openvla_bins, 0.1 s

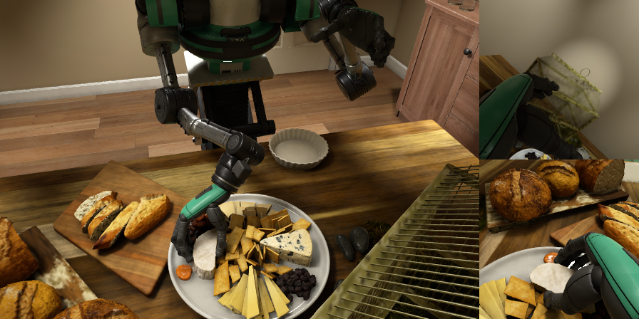R -72 185 723, 10 99 11, -99 10 -8, 45, tips 15 16 124, 21 75 126, 4 78 126, -12 76 122, -27 75 109. L 193 -210 651, -55 62 -56, -82 -30 49, 96, tips 15 12 123, 21 -106 124, 4 -106 125, -13 -107 122, -28 -104 102. Camera 653, 0 -78 -63

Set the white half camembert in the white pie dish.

128 128 128 128 128 128 116 128 128 128 128 126 128 128 128 128 128 130 128 128 127 128 128 128 128 128 128 128 255 128 128 128 128 128 128 128 128 128 128 128 128 128 128 128
